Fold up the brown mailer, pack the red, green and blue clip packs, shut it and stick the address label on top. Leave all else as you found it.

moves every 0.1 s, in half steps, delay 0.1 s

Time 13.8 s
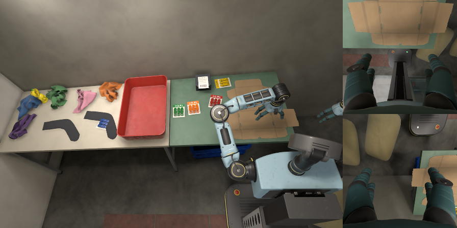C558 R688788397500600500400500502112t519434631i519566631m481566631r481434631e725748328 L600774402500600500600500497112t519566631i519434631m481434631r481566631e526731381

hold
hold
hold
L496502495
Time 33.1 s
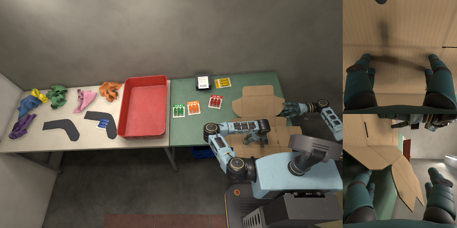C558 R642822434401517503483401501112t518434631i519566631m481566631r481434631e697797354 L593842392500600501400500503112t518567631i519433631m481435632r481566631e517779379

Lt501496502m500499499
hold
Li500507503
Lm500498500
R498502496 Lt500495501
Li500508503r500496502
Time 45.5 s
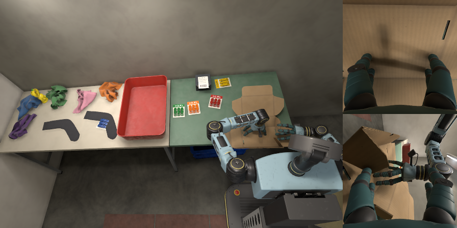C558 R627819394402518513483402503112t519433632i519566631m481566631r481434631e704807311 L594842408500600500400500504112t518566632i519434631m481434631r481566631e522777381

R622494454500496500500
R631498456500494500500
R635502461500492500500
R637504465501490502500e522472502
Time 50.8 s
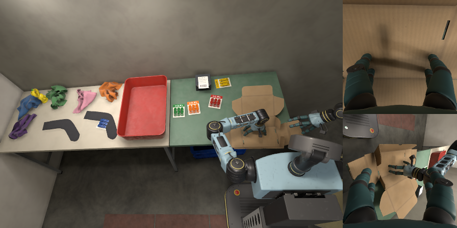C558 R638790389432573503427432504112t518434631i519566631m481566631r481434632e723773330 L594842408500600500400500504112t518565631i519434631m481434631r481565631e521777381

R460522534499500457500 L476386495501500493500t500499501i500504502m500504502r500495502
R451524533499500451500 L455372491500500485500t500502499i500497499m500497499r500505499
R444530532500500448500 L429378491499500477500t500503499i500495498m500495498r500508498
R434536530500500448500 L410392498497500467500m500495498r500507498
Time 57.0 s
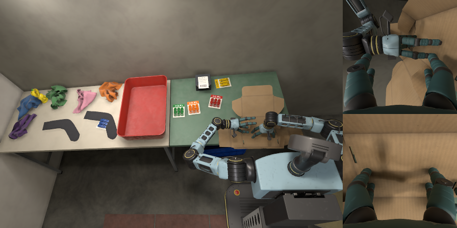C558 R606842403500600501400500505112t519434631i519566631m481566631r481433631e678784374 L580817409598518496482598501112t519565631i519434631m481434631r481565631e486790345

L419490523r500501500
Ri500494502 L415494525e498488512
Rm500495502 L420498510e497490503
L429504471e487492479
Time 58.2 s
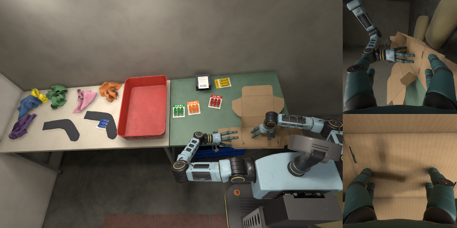C558 R606842403500600501400500505112t519434631i519566631m481567631r481434631e678784374 L551819385598517500483598500112t519566631i519434631m481434631r481567631e472768323

Ri500493503 L496502432499492498500e502512436
Rm500494502r500506502 L493500438499490498500e507526428
Rt501506503 L492498445500490500500e509518433
L496498448500490500500e512514441
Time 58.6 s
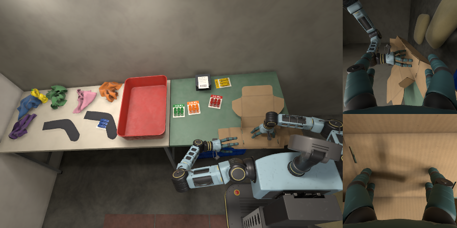C558 R606842403500600501400500504112t519434631i519566631m481566631r481434631e678784374 L550820375598517506483598499112t519566631i519434631m481434631r481567631e473771309

L496500458500492500500e511514454
Rt500506502
hold
hold
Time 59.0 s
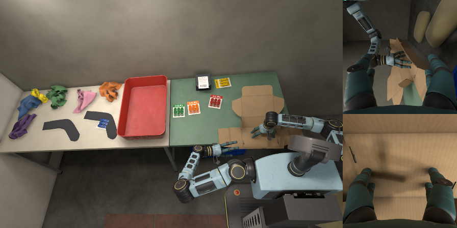C558 R606842403500600501400500504112t519434631i519566631m481566631r481434631e678784374 L549820371598517509483598498112t519566631i519434631m481434631r481567631e475773300

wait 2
Rm500494501
L507502497
Rr500506503 L533504495e497514525
Rm500494502 L560506494e503530527
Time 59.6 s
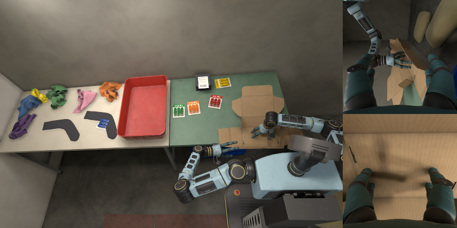C558 R606842403500600500400500504112t519434631i519566631m481566630r481434631e678784374 L551820371598517509483599498112t519566631i519434631m481434631r481567631e475774300

L563504500e502534532
L548496506500502500500e500528537
Rr500507502 L526484526500506500500e500532546
L513472542500508500500e502536556
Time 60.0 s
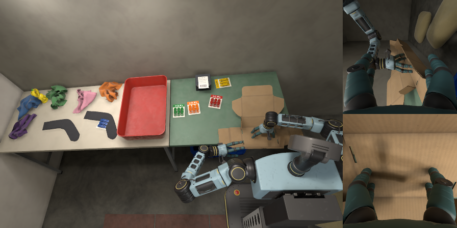C558 R606842403500600500400500504112t519434631i519566631m481566630r481434631e678784374 L559820372598517508483599498112t519566631i519434631m481434631r481567631e476779302

Rm500494503 L513470553500508500500e505544565
L519472557500506500500r500499500e504540572
L531478559
L541484563r500497501
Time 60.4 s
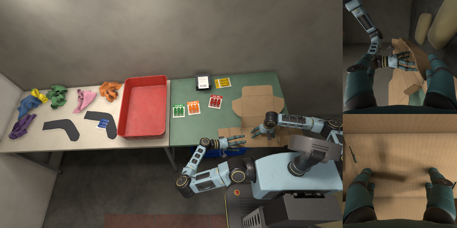C558 R606842403500600500400500504112t519434631i519566631m481566631r481434631e678784374 L562815382598517503483599499112t519566631i519434631m481434631r481569630e477784310

Ri500492502 L550490564r500496501
Rt499506502 L557496563
L559502562r500496501
L561506557
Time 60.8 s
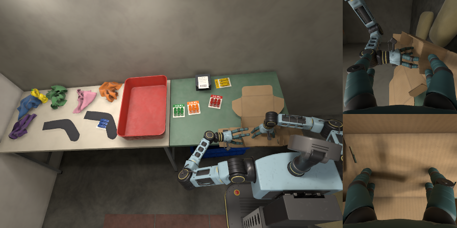C558 R606842403500600501400500505112t518434631i519566631m481566631r481434631e678784374 L571814392599517503483599499112t519566631i519434631m481434631r481565631e481792321

Ri500493503 L553510543
L547512524t500500501r500501500
Rt500506503 L545518499r500502500
L549524477e522522517
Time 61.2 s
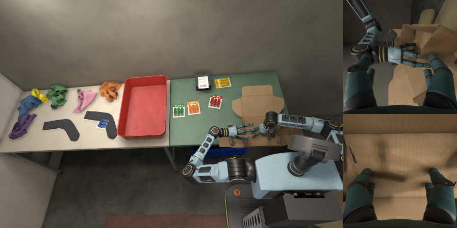C558 R606842403500600501400500505112t518434631i519566631m481566631r481434631e678784374 L580816397598517503483599499112t519566631i519434631m481434631r481566631e486798327

L547530461
L541532457
L527524467
L515516479
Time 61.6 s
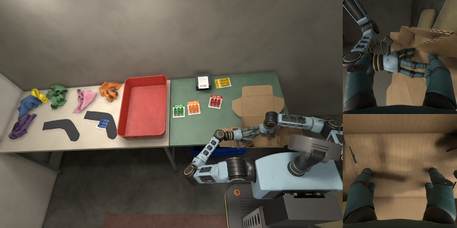C558 R606842403500600500400500505112t518434632i519566631m481566631r481434631e678784374 L586820391598517504483599499112t519566632i519434631m481434631r481566631e487800325

Lt499500500
L498502501
Rt500506501i500492503 L477494523t500500499
L453486543
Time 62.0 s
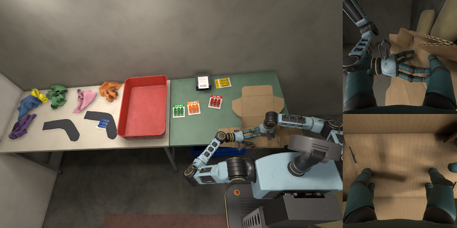C558 R606842403500600500400500505112t518434631i519566631m481566631r481434631e678784374 L586820391598517504483599499112t518566631i519434631m481434631r481566631e487800325

L440486543
Rr500507503 L434486523
L417488493
Rm500493502 L401490470e462452472
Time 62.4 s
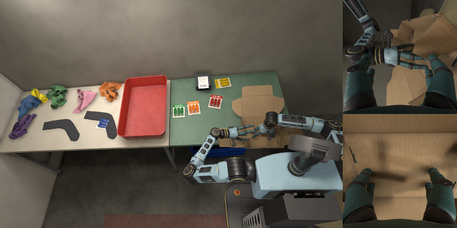C558 R606842403500600501400500505112t518434631i519566631m481566631r481434631e678784374 L575818396598517504483599499112t518566631i519434631m481434631r481566631e485797325

L418494469e468458476
Le484478494
L481500491500500500500
Rt501506503
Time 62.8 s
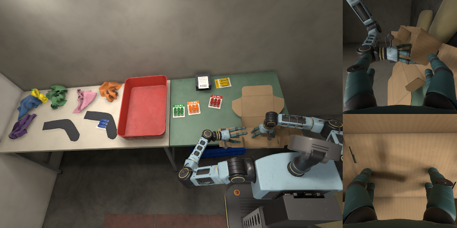C558 R606842403500600501400500504112t518434631i519566631m481566631r481434631e678784374 L565817393598517504483599499112t518566631i519434631m481434631r481566631e480790320

L498500496
hold
hold
L482482499500500506500t500487501i500512500m500512500r500488500
Rt500506502m500494503 L467466503500502515500
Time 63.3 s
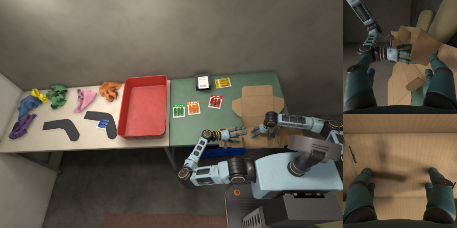C558 R606842403500600500400500504112t519434631i519566631m481566631r481434631e678784374 L565817393598517504483598499112t518565631i519435631m481435631r481566631e479789320

L464464506501504528500t500488500i500511500m500511500r500489500
Rr500508502 L476476510501506539500t500490499i500510499m500510499r500490499
L486490514500506546500t500490499i500510499m500510499r500490499
L494498518500506548500t500489500i500511500m500511500r500489500
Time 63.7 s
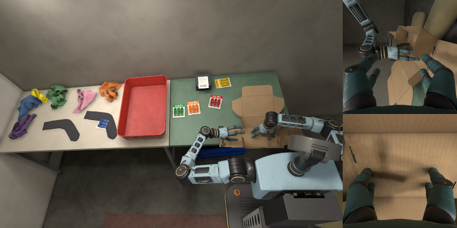C558 R606842403500600501400500504112t519434631i519566631m481566631r481434631e678784374 L560812394595532501468595500082t518548631i519450631m481450631r481551631e475779324

L497502519500506548500t500495500i500511500m500512500r500488500
L500502520501504549500t500495500i500505500m500505500r500495500
L504502520501504549500t500496500i500505500m500505500r500495500
Rm500493502 L507502521501502549500t500496500i500505500m500505500r500495500
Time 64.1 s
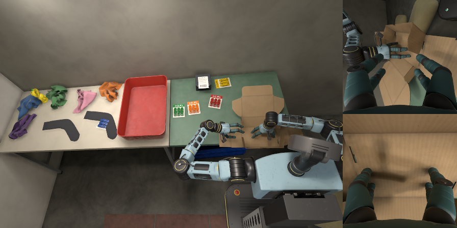C558 R606842403500600501400500504112t519434631i519566631m481566631r481434631e678784374 L560813398581559498441581502062t518539631i519460631m481460631r481540631e475778331

L511502521501502549500t500489499i500518498m500518498r500482498
Rt500506502r500507503 L513500521501502549500t500496500i500505500m500505500r500495500
L517500521501502549500t500502500i500497500m500497500r500503500
Rr500507503 L520500522503500549500
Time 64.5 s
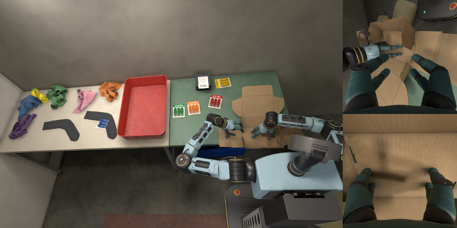C558 R606842403500600500400500504112t519434631i519566631m481566631r481434631e678784374 L562813401562578497422562503049t518533631i519468631m481468631r481532631e480782341

Rt499506502 L524500522503500549500
L527500523503500549500m500497500
L527498523503500549500
L529500523504500550500
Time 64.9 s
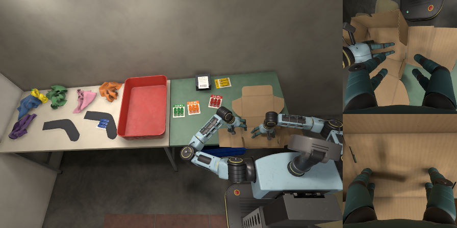C558 R606842403500600501400500505112t518434631i519566631m481566631r481434631e678784374 L565813405542591497409542504057t518536631i519464631m481464631r481536631e489785355

L529502523504500550500
L531506522503500549500e583478591
L528520521502500547500e577468581
Rt500505502 L526540520502500542500e566468565
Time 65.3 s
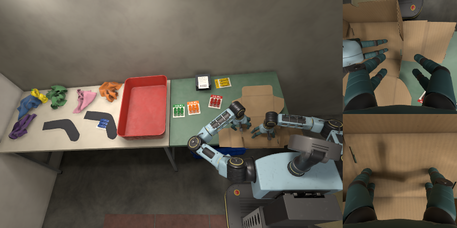C558 R606842403500600501400500505112t518434631i519566631m481566631r481434631e678784374 L569814408516599499401516505057t518537631i519463631m481463631r481537631e500782368

L516564513502500530500e546478542
L508578508e526496520
L501564502
hold
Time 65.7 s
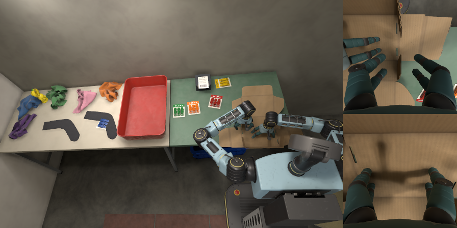C558 R606842403500600501400500505112t518434631i519566631m481566631r481434631e678784374 L571824411500600499400500505057t518537631i519463631m481463631r481537631e504780372

hold
L501506497
hold
hold
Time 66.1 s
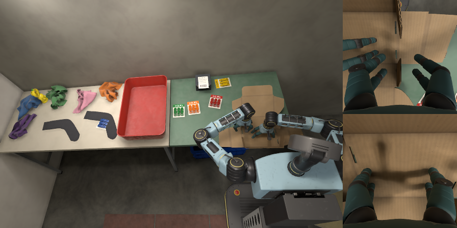C558 R606842403500600501400500505112t518434631i519566631m481566631r481434631e678784374 L571826411500600500400500505057t518537631i519463631m481463631r481537631e504781372

hold
Rt500506502
hold
Rr500507502
hold
L500504500
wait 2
Lm500511500r500489500
L501502497m500512500r500488500
Lm500515498r500485498
Rr500507503 Lm500515497r500485497
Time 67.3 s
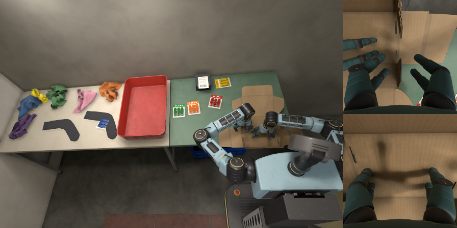C558 R606842403500600500400500505112t518434631i519566631m481566631r481434631e678784374 L571826411500600500400500505057t518537631i519463631m481472631r481528631e504781372

Lm500515496r500485496
Rt501505503 Lm500514495r500486495
Lm500514494r500486494
Rt500505502 Lm500513494r500487494
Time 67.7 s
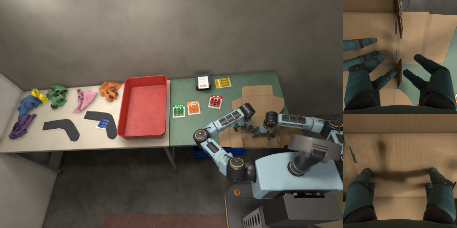C558 R606842403500600500400500504112t519434631i519566631m481566631r481434631e678784374 L571826410500600500400500505057t518537631i519463631m481489626r481511627e504781372

Lm500511495r500489495
Lm500512494r500488493
Lr500488493
Rm500494503
hold
Ri500492503 Lr500488493
Rt500505501 L499506492
L497514477
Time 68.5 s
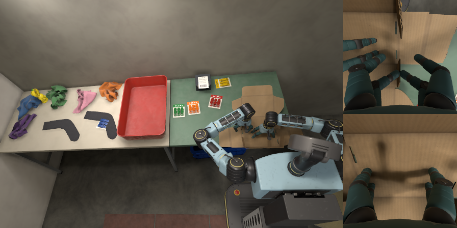C558 R606842403500600501400500505112t519434631i519566631m481566632r481434631e678784374 L571826410500600500400500505057t518537631i519463631m481493625r481507625e504781372

L494522464
Rm500493502 L492530456
L492538456
Rr500507502 L494542459
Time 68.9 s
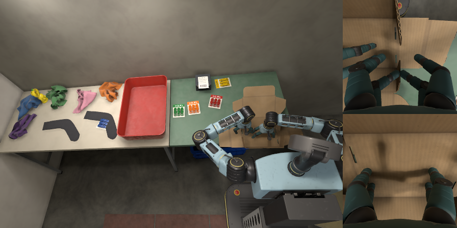C558 R606842403500600501400500504112t519434631i519566631m481566631r481434631e678784374 L570829405500600500400500505057t518537631i519463631m481493625r481507625e501783369

Rt500505502 L495540467
L498528479
hold
L498510496
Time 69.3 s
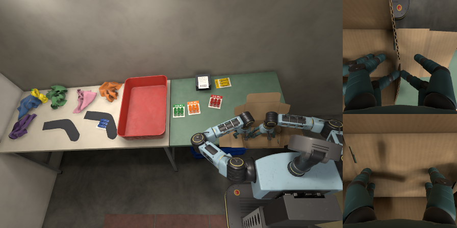C558 R606842403500600501400500504112t519434631i519566631m481566631r481434631e678784374 L570834400500600500400500505057t518537631i519463631m481493625r481507625e500784367

hold
hold
hold
Lt500483500i500511500
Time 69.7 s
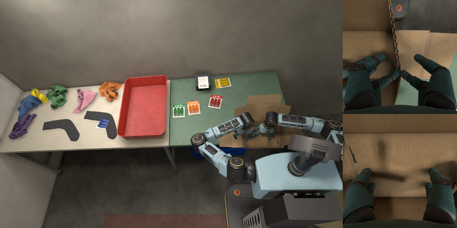C558 R606842403500600501400500504112t519434631i519566631m481566631r481434631e678784374 L570834400500600500400500505057t518537631i519463631m481493625r481507625e499784367

Rt500505503 Lt500484501i500512500
Lt500481498i500515498
Lt500481496i500515497
Rm500494502 Lt500481495i500515496
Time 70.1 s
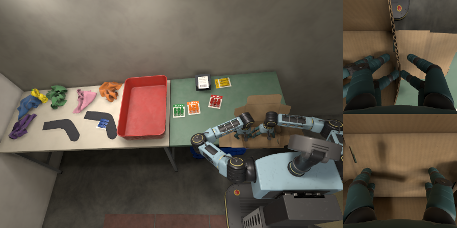C558 R606842403500600500400500505112t519434632i519566631m481566631r481434631e678784374 L570834400500600500400500505025t518517630i519476630m481493625r481507625e499784367

Rr500506503 Lt500483495i500514495
Lt500488496i500514494
Lt500489496i500513494
Rt500505502
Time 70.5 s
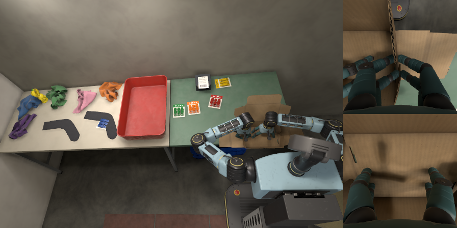C558 R606842403500600500400500505112t519434632i519566631m481566631r481434631e678784374 L570834400500600500400500505000t518501627i519487627m481493625r481507625e499784367

Rt500505501 Lt500494497
Lt500490493
Lt500485490
Rt500505501 Lt500482486
Rr500507502 Lt500480485
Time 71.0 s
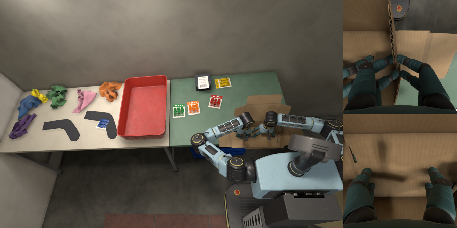C558 R606842403500600501400500504112t519434631i519566631m481566631r481434631e678784374 L570834400500600500400500505000t518499626i519485628m481493625r481507625e499784367

Lt500480484i500516493
Rt500512500i500488500m500488500r500512500 L501508502m500511495r500489494
Rt500514500i500487500m500487500r500513500 L504518509
Rt500514501 L508530514
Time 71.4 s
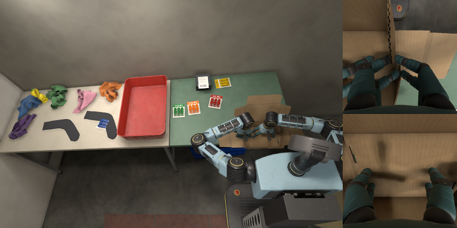C558 R606842403500600501400500505112t519436630i519566630m481565630r481435630e678784374 L570834400500600500400500505000t518496624i519483628m481493625r481507625e500785367

Rt500517502i500484502m500484502r500516502 L510540518
Rt500517502i500483502m500483502r500516502 L511546517
Rt500517502i500482502m500483502r500516501 L511550511
R501504497t500517502i500483502m500483502r500516501 L506548504504500500500
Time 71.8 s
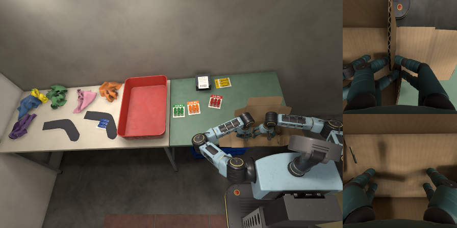C558 R606842403500600501400500504098t519445629i519559629m481558629r481443630e678784374 L571838402500600500400500505000t518494623i519481628m481493625r481507625e502786367

R501464497t500516502i500483502m500483502r500516502 L504536498518500501500
R503418497t500514501i500484501m500484501r500515501 L501524493530500500500
R508378494500500504500t500505500i500488500m500489500r500506500e509450516 L502512488539500499500
R522362491499500509500t500503500i500495500m500495500r500505500e530442509 L502512488539500499500t501503503
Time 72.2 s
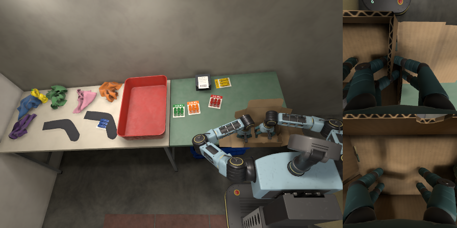C558 R606835403500600500400500505065t519461631i519542631m481542631r481460631e679780376 L572841403501600510400501505000t518493622i519481628m481493625r481507624e500787365

R548368484501500517500t500504500i500495500m500495500r500505500 Lt502505504
R573380478500500526500t500515498i500481498m500480498r500521497 L499514492516500502500t503505504
R598396474500500532500t500500499i500499500m500499500r500501500 Lt503500501
R613414475499500535500t500496500 L496514495t502496499
